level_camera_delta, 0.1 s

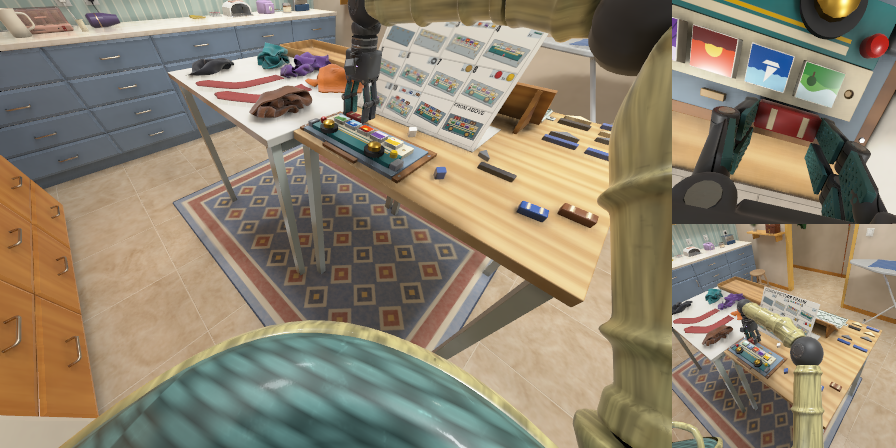R 70 271 695, 0 100 -1, -68 1 73, 61. Base. Camera 1135, 0 74 67, 100 0 0

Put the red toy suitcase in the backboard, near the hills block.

R500492499500500500490 B500500500
